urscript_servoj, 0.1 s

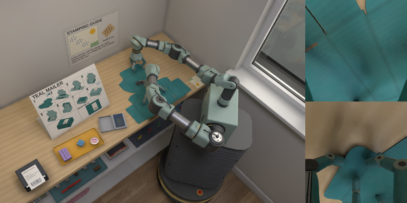R joints 90 38 -78 52 -140 129 5, 603 -377 861, -7 5 -100, -79 61 9, 44, tips 0 -34 135, 24 14 132, -24 14 132. L joints 99 -15 -97 65 -111 104 8, 463 -174 845, -1 0 -100, 79 -62 -1, 142, tips 0 109 127, 96 -56 128, -96 -55 128. Torso joints 224. Base. Camera 360 1044 2360, 3 -61 -79, -97 -20 11
servoj([1.5700, 0.6717, -1.3585, 0.9024, -2.4420, 2.2499, 0.0795]) # right
rq_move(177) # right
set_thumb([0.000, -0.034, 0.135]) # right
set_index([0.024, 0.014, 0.132]) # right
set_middle([-0.024, 0.014, 0.132]) # right
servoj([1.7207, -0.2664, -1.6882, 1.1267, -1.9327, 1.8067, 0.1443]) # left
rq_move(0) # left
set_thumb([0.000, 0.109, 0.127]) # left
set_index([0.096, -0.056, 0.128]) # left
set_middle([-0.096, -0.055, 0.128]) # left
set_torso([0.224])
set_base([0.000, 0.000, 0.0000])

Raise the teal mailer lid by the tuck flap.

servoj([1.5790, 0.6750, -1.3666, 0.9129, -2.4321, 2.2760, 0.0783]) # right
rq_move(204) # right
set_thumb([0.000, -0.013, 0.123]) # right
set_index([0.025, 0.014, 0.132]) # right
servoj([1.6785, -0.2825, -1.7111, 1.0882, -1.9454, 1.7800, 0.1360]) # left
set_thumb([0.000, 0.106, 0.130]) # left
set_index([0.088, -0.043, 0.137]) # left
set_middle([-0.091, -0.043, 0.135]) # left
set_base([0.000, 0.000, -0.0002])
